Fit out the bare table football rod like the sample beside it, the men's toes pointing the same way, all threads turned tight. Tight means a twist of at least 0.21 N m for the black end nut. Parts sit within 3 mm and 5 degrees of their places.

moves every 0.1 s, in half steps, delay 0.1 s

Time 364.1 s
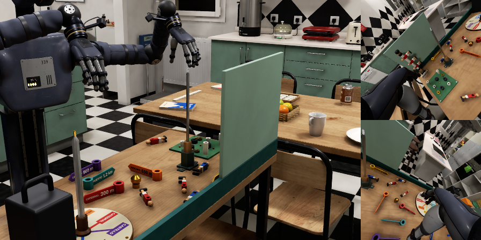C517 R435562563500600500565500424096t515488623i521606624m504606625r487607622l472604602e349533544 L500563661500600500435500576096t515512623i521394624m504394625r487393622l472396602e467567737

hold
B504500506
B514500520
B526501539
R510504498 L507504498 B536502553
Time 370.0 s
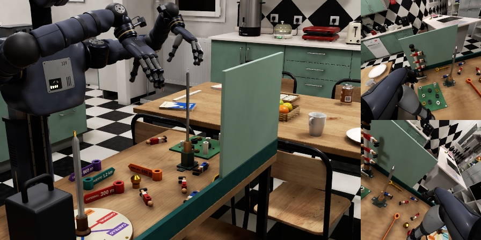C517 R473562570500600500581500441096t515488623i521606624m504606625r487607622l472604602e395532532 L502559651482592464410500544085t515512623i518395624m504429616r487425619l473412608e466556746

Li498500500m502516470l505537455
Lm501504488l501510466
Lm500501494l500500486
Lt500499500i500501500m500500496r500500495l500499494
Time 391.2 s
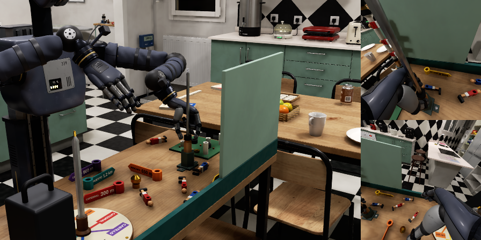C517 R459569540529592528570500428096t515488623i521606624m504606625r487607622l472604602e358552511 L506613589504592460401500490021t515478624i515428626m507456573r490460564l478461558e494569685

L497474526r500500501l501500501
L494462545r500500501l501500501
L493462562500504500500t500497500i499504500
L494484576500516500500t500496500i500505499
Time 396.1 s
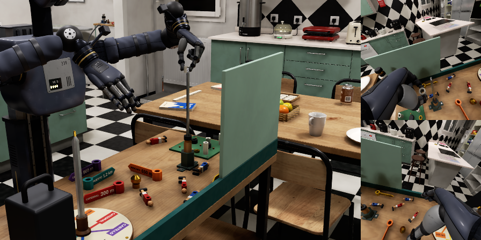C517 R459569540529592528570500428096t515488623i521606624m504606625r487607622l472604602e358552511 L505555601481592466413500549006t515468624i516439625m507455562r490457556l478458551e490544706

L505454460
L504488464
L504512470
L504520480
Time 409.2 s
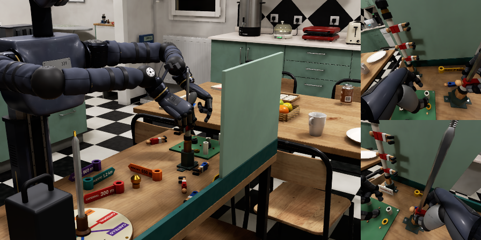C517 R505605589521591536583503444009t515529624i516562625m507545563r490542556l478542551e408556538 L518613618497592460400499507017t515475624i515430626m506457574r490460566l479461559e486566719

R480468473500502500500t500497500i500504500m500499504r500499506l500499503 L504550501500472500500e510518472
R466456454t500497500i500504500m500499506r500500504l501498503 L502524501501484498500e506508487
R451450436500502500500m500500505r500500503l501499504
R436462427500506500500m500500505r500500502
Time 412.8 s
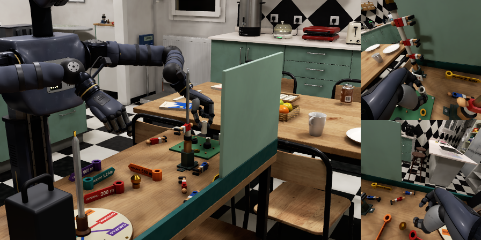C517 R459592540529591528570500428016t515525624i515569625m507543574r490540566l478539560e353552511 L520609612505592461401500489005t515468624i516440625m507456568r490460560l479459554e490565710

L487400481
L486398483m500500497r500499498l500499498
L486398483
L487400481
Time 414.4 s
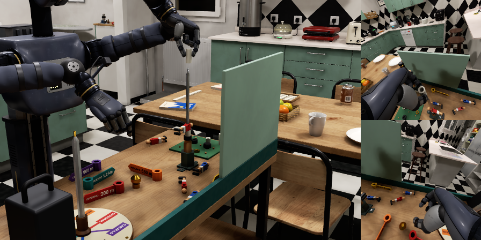C517 R459592540529591528570500428016t515525624i515569625m507543574r490540566l478539560e353552511 L506544591504592461401500489006t515468624i516440625m507455563r490457556l478459551e491533680

L498500499
hold
L500502500
L500506500
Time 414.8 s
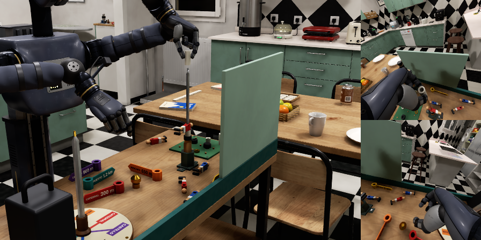C517 R459592540529591528570500428016t515525624i515569625m507543574r490540566l478539560e353552511 L505545590504592461401500489006t515468624i516440625m507455563r490457556l478459551e491534679

L501510498
L500518500
L500524500
L500530500
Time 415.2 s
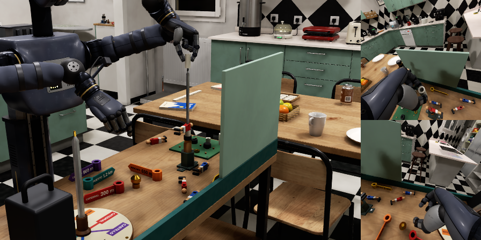C517 R459592540529591528570500428016t515525624i515569625m507543574r490540566l478539560e353552511 L505548590504592461401500489006t515468624i516440625m507455563r490457556l478459551e491535680

L500532500
L500542500
L500552500
L500574500e507532514
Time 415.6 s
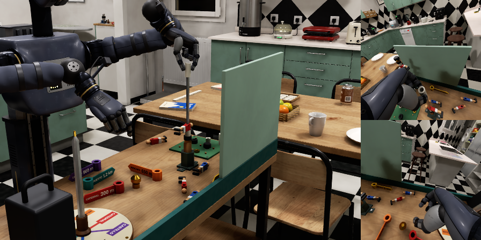C517 R459592540529591528570500428016t515525624i515569625m507543574r490540566l478539560e353552511 L506556590505592461401500489006t515468624i516440625m507455563r490457556l478459551e492539681

L500596500e507540516
L500606500e507546516
L500606500
L500598500
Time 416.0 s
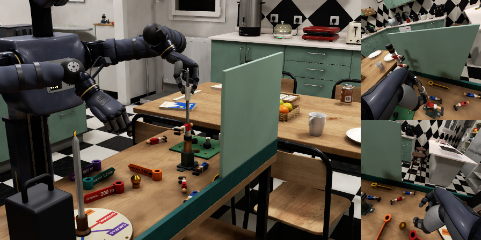C517 R459592540529591528570500428016t515525624i515569625m507543574r490540566l478539560e353552511 L506579590504592461401500489006t515468624i516440625m507455563r490457556l478459551e494550684

L497588500
L497564500
L500542500
L500518500
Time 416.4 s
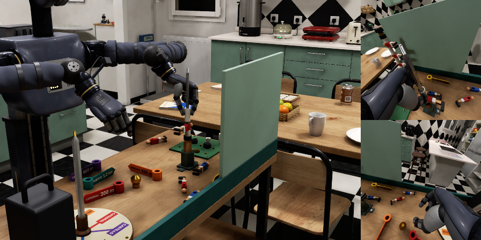C517 R459592540529591528570500428016t515525624i515569625m507543574r490540566l478539560e353552511 L505593590504592461401500489006t515468624i516440625m507455563r489457556l478459551e494557685

L500506500
hold
hold
hold
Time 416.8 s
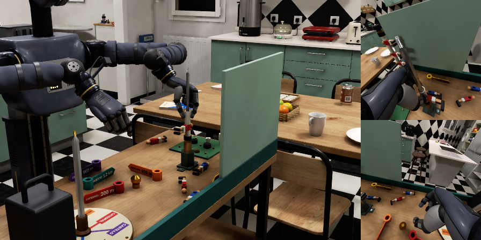C517 R459592540529591528570500428016t515525624i515569625m507543574r490540566l478539560e353552511 L505595590504592461401500489006t515468624i516440625m507455563r489457556l478459551e494558685

R492500488 Lt500493498i501507498
R482500475 Lt500499500i500501500
R469500459 Lt500501500i500499500
R463500451 Lt500503500i500497500
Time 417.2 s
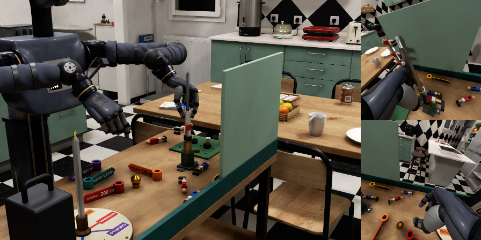C517 R455592535529591528570500428016t515525624i515569625m507543574r490540566l478539560e347552510 L505595590504592461401500489008t515470624i515438626m507455563r490457556l478459551e494558685

R467500455 Lt500504500i500496500
R477498468 L500498503t500505500i500494500m500500502r500501502l500501501
R490498484 L499486514m500501505r501504504l501503503
R497500495e494490501 L497470529t500501500i500498500m500500506r500501505l501502505e497482526
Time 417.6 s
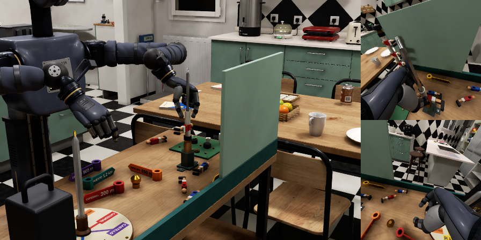C517 R450592528529591528570500428016t515525624i515569625m507543574r490540566l478539560e341553510 L505595590504592461401500489015t515474624i515433626m507455564r490458557l478459552e494558685

Re500490500 L490452544m499500506r500501503e495470537
L477444546m499500502r500499504l500500502
L454440524504502501500m500500502r500499503l500499503
L436442496507502501500m500500502r500499503l500500504
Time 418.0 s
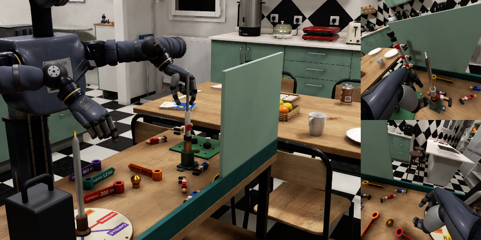C517 R450592528529591528570500428016t515525624i515569625m507543574r490540566l478539560e340552510 L502584599505592461401500489016t515474624i515432626m506456570r490459562l478461556e494553692

L421446474507502501500r500500502l501500502e497452435
L414448463509502502500m500500502l501500501e490428430
L411446463509502502500m500500502r500501501e478404430
L413446467509502502500e464392437
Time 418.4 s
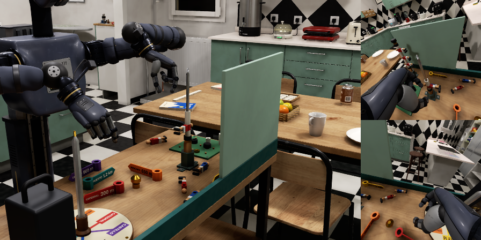C517 R450592527529591528570500428016t515525624i515569625m507543574r490540566l478539560e340552510 L482571593503594467400500491015t515474624i515432626m506456573r490459565l479461559e491537677

L419450467508502499500r500501501e458404437
L427458463508502499500m500500501e463434435
L445478463509502502500e470466439
L467498462509504502500
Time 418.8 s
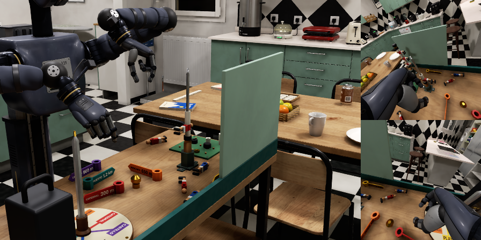C517 R450592527529591528570500428016t515525624i515569625m507543574r490540566l478539560e340552511 L467563585503596473400501492015t515474624i515432626m506456574r490460566l479461559e483522664

L491522461509504502500
L511542462509502502500
L530562460507502501500
L544576459507502501500
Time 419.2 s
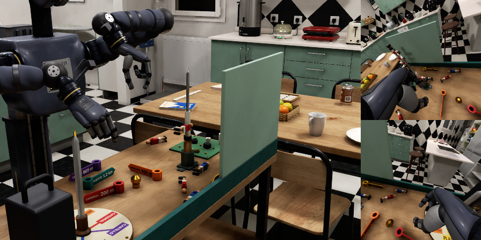C517 R450592527529591528570500428016t515525624i515569625m507543574r490540566l478539560e340552511 L467569578502598479400500494015t515474624i515432626m506456574r490460566l479461559e482523657

L553584458507502501500
L554584459508502499500e504540473
L552584460508502499500e500540469
L550582458507502501500e498544467
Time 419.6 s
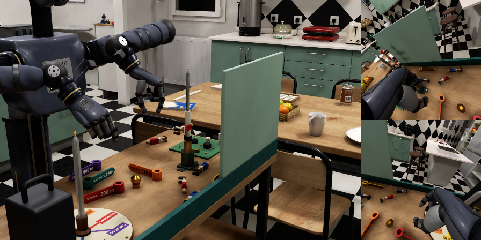C517 R450592527529591528570500428016t515525624i515569625m507543574r490540566l478539560e340552510 L479589568501599486400500495015t515474624i515432626m506456574r490460566l479461559e483535649

L553584458507502501500e495548465
L554584459508502499500
L553584458508504499500
L553584458507504501500
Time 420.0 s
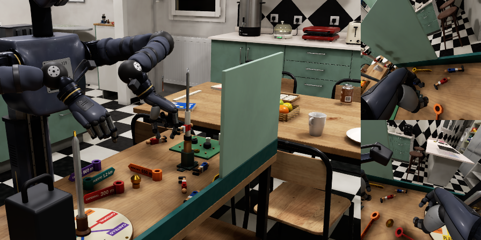C517 R450592527529591528570500428016t515525624i515569625m507543574r490540566l478539560e340552510 L490607559500600493400500497015t515474624i515432626m506456574r490460566l479461559e481546640

L552584460506502499500
L550580461507502498500
L540564468506502499500
L529544477503500500500
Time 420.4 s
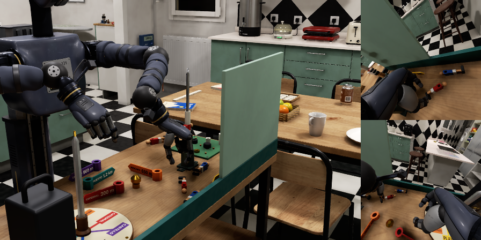C517 R450592527529591528570500428016t515525624i515569625m506543574r490540566l478539560e340552510 L500624551499600499400499499015t515474624i515432626m506456574r490460566l479461559e476558631

L516522490501500498500
hold
L500498500
hold
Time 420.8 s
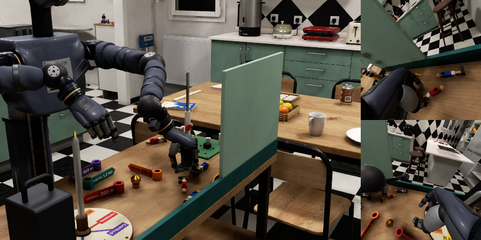C517 R450592527529591528570500428016t515525624i515569625m507543574r490540566l478539560e340552510 L502627550500600500400500499015t515474624i515432626m506456574r490460566l479461559e474560629

L500502500
L498514499e498516499
L498526499e497530500
L499536502e497542500
L499540502t500496500i500505500e496544502
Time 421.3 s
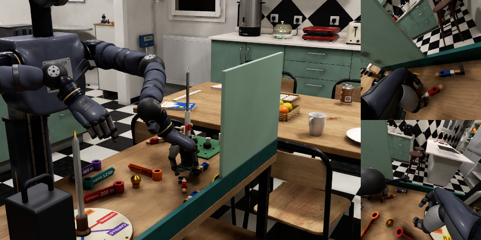C517 R450592527529591528570500428016t515525624i515569625m507543574r490540566l478539560e340552510 L502631550500600500400500499015t515474624i515432626m506456574r490460566l479461559e474566629

L500538500t500495500e493540499
L498528499t500495500i500506500e494528501
L500514500t500496500i500506500
Lt500496500i501506500
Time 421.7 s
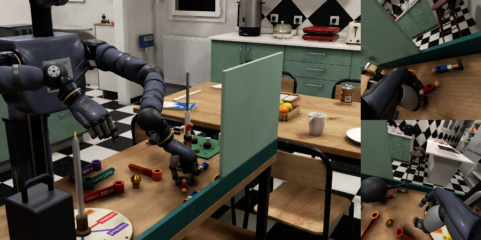C517 R450592527529591528570500428016t515525624i515569625m507543574r490540566l478539560e340552510 L502637550500600500400500499008t515470624i516437626m506456574r490460566l479461559e472572629

Lt500496500i501506500
Lt500496500i501506500
L499498502t500497499i500505498
L499484502t500492497i501509496m500500498r500500498l500500499e503502505
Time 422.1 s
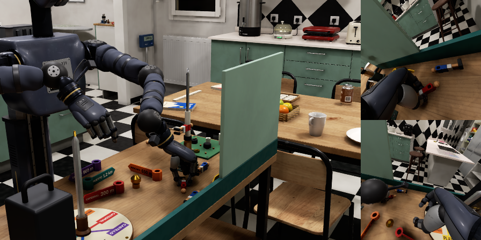C517 R450592527529591528570500428016t515525624i515569625m507543574r490540566l478539560e340552510 L502638550500600499400500499003t515467625i516442627m506456574r490460566l479461559e472572629

L497464500499500502500t501487496i502512495m500500497r500500497l500500497e508498509
L488438498492498509500t501487496i502511496m500500497r500500497
L477416499486498517500i502512496m500500497r500500497l501500497
L464406499478496526500m500500497r500500497
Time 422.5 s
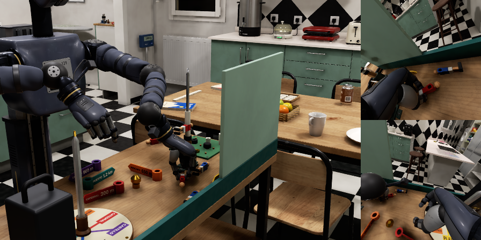C517 R450592527529591528570500428016t515525624i515569625m507543574r490540566l478539560e340552510 L501631550497600497400497498002t515466624i516444625m506456572r490460563l479461557e475571631

L456408500475494534500m500500497r500500497l501499498
L452410499472494537500m500500497r500500497l500500498e528476539
L452410499471496538500
L455414502471496538500m500500497r500499497l500500498
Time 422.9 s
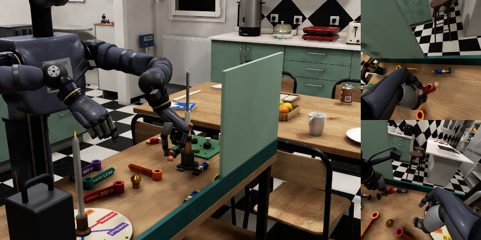C517 R450592527529591528570500428016t515525624i515569625m507543574r490540566l478539560e340552510 L491611549476595479403475497002t515466624i516444626m506456568r490460560l479460554e481565639

L460424508470494540500
L467432515467494543500m500500497
R500496503502502501500 L474440522466494544500t502488496m500500497r499499499l500499499
R503480513508510499500 L482448532465494546500e524534569
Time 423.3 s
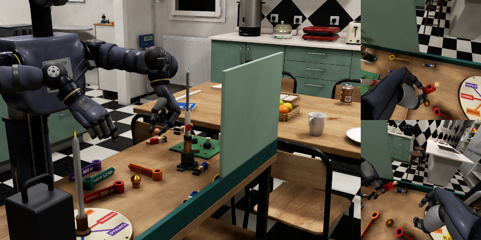C517 R450592527529591529570500428016t515525624i515569625m507543574r490540566l478539560e340552510 L481591550449573455417444504002t515466624i516444626m507456564r490459557l479460552e487568652

R507460524515518497500 L486454535463492548500
R508436538525528498500 L489460538462492546500m500499499r500498499l500499499
R509418549535538495500 L490464541461494548500
R509408554538542495500 L491464542462494549500
